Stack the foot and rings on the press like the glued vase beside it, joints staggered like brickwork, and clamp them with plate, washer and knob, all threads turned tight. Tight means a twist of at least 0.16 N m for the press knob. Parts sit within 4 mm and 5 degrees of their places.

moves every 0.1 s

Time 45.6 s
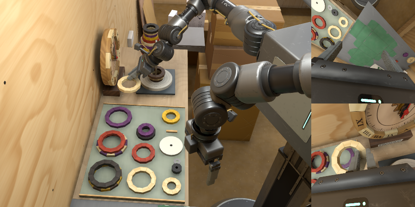C545 R473732528430571508511500599017e557651564 L531677366500600500537500407110e582574339

R527466535500514500500
R527465536500514500500
R528465536500513500500
R528465536500513500500
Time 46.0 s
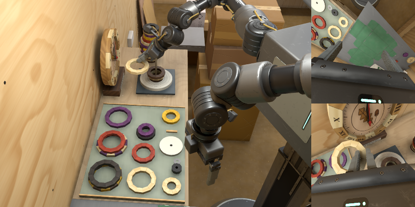C545 R485718542432570521530500595017e575649569 L531677366500600500537500407110e583574339

R527465536500513500500
R527465535500513499500e527495502
R528467536500513499500
R529470537500513500500
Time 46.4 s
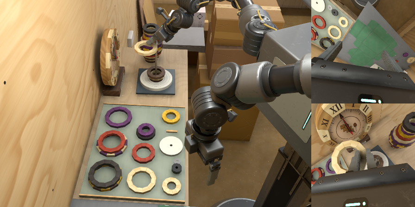C545 R496704557437571532546501589017e588647571 L531677366500600500537500407110e583574339

R529478538501510500500
R529487536501506500500e541501497
R522498527500503500500e534506497
R514506517e523509497
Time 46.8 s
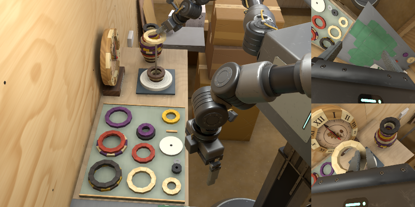C545 R507700570440571538553500584017e603646570 L531677366500600500537500407110e582574339

R506508509
R501507503
hold
hold
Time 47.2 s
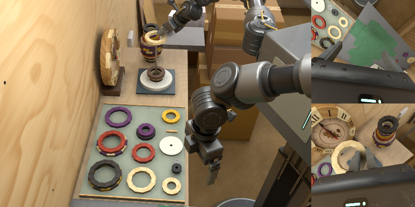C545 R507702572440571538554500584017e606648569 L531677366500600500537500407110e583574339

hold
hold
hold
R500507499
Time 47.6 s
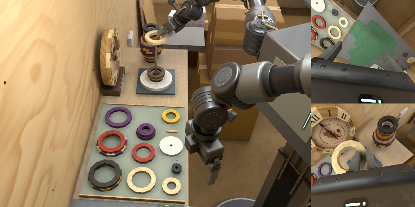C545 R508702572440571538554500584017e606648569 L531677366500600500537500407110e583574339

R500516499
R500529500
R501540501500499499500e504523498
R501548500
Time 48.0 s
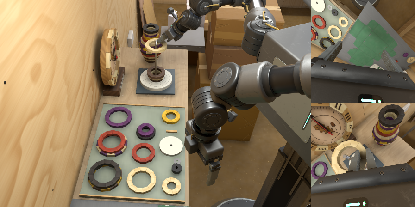C545 R507716572441571538553499585017e606654569 L531677366500600500537500407110e583574339

R501551499
R501553500e504528496
R500551500e502532494
R501548499e501530494
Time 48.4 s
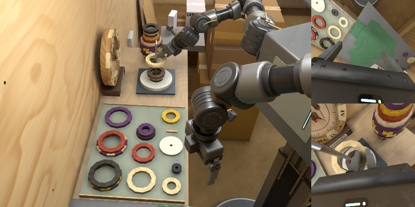C545 R507737572441571538553499585017e607665568 L531677366500600500537500407110e582574339

R501543499e499526494
R501532500e499520495
R500522500
R500513499
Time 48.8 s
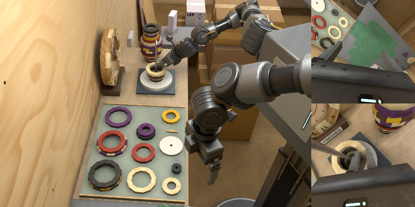C545 R508750572441571537553499585017e607674566 L531677366500600500537500407110e583574339

R501506499500500500511
R501502499
hold
hold
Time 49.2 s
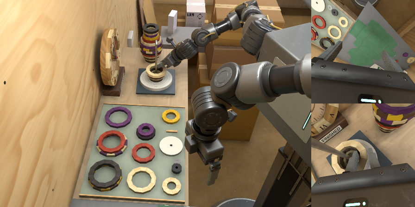C545 R508751572441571537553499585028e607675565 L531677366500600500537500407110e583574339

hold
hold
R505494497
R510487492
R514480482500500500497
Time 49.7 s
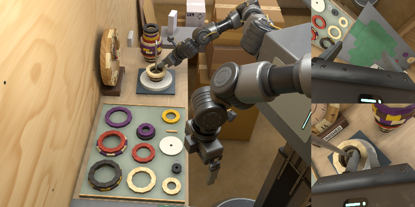C545 R509749570441571537553500585028e609674566 L531677366500600500537500407110e583574339

R513477472500499500497e509490500
R499484462500497500500e493497502
R484494454500496500500e472504504
R474502450500495500500e455507504
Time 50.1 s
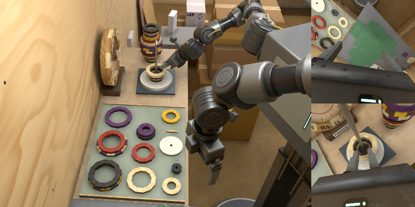C545 R510742555439571535550500587025e606672566 L532677366500600500537500407110e582574339

R471504451500495500500e443498506
R475503459500496500500e424467508
R481503466500497500500e414450504
R486504468500497500500e421459494
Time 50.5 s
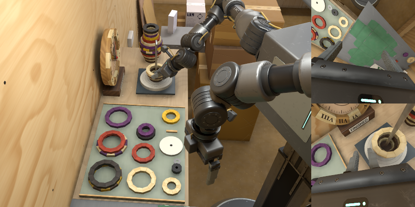C545 R500744538437571532545499589025e577662569 L531677366500600500537500407110e582574339

R483504464500496500500e425474483
R477503458500496500500e419482472
R472505451500495499500e411491459
R471506448500495499500e417503451
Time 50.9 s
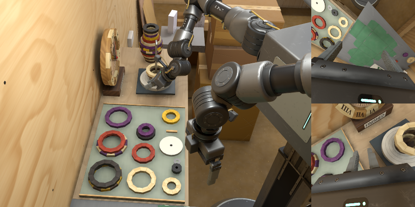C545 R491745521435571528539499592025e543654558 L531677366500600500537500407110e583574339

R472505448500495500500e431511447
R472504448500496500500e440516445
R473504450500496500500e450514446
R473504450500496500500e457510447
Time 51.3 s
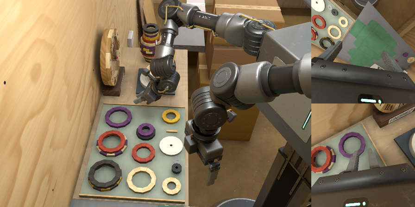C545 R479748499433571523533500595025e518659535 L531677366500600500537500407110e582574339

R472504451500496500500e466506450
R472504449500495500500e473505454
R472506450500495500500e478505458
R474508453500496500500e482507462
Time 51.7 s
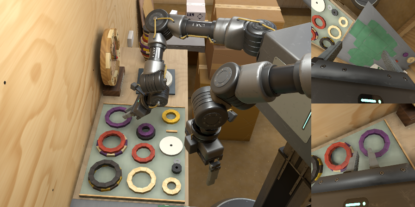C545 R467750479432571519526499597025e506662516 L531677366500600500537500407110e583574339

R477510462500496501500e488507470
R484514476
R490514490
R495510497499499500500
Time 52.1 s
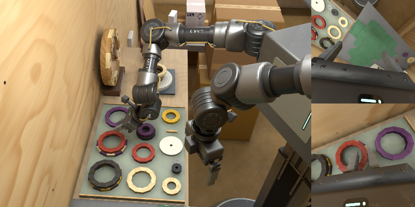C545 R460755467431570517523499597025e502665506 L531677366500600500537500407110e583574339

R499505500
hold
hold
hold
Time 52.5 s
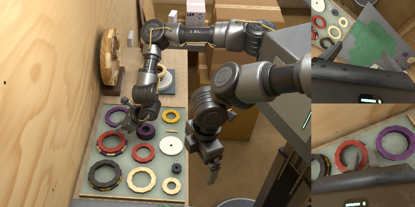C545 R459756467431571516522500598025e503665506 L531677366500600500537500407110e583574339

hold
R496505502
R493511503
R493515503
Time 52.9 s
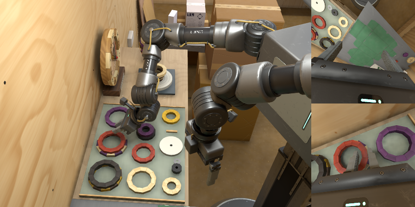C545 R458759468431571516522500597025e503666507 L531677366500600500537500407110e583574339

R495515501
R497511500
R498507500
hold
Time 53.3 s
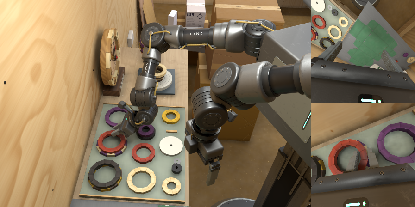C545 R456763468431571516522500597025e503668506 L531677366500600500537500407110e583574339

hold
hold
R500500500500500500475
hold
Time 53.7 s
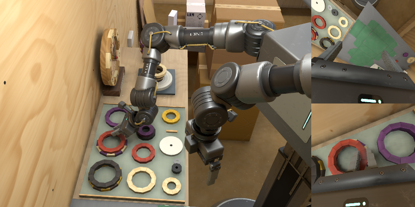C545 R456764468431571516522500597018e503668506 L531677366500600500537500407110e583574339

hold
hold
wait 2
R501491500
R502482502
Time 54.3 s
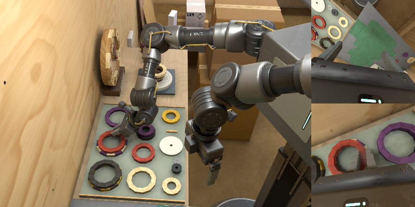C545 R456763468431571516522500598017e503668506 L531677366500600500537500407110e583574339

R506471512e503481515
R511465525500501500500e507476528
R516465536
R520469544500501500500
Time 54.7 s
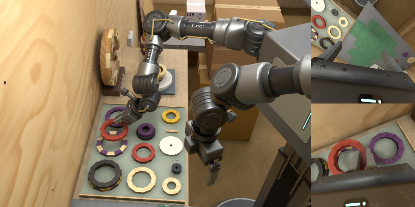C545 R460750477431571516523500597017e506659517 L531677366500600500537500407110e582574339

R521472547500501500500
R521473546500502500500
R521473545
R521472545
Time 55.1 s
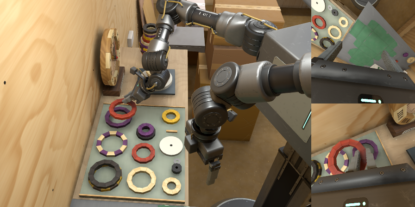C545 R469738496432571517524500597017e520653539 L531677366500600500537500407110e582574339

R521472546500501500500
R521473546
R521473546500501501500
R521473545500501501500
